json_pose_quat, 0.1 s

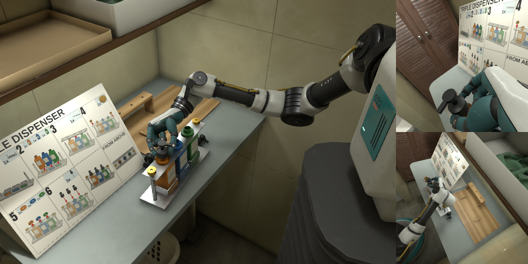R 499 -214 157, -14 87 -48, 99 17 1, 16, tips 14 25 124, 15 66 125, 6 45 63, -10 43 56, -22 42 51. Base. Camera 339 487 808, 6 -77 -63, -100 -8 0
{"arm": {"position": [0.499, -0.214, 0.157], "rotation": [0.387, -0.551, -0.660, -0.333], "gripper": 0.016, "thumb": [0.014, 0.025, 0.124], "index": [0.015, 0.066, 0.125], "middle": [0.006, 0.045, 0.063], "ring": [-0.010, 0.043, 0.056], "little": [-0.022, 0.042, 0.051]}, "base": [0.000, 0.000, 0.000]}

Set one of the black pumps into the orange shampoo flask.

{"arm": {"position": [0.499, -0.214, 0.154], "gripper": 0.001, "thumb": [0.016, 0.038, 0.121], "index": [0.017, 0.053, 0.122], "little": [-0.022, 0.042, 0.050]}}
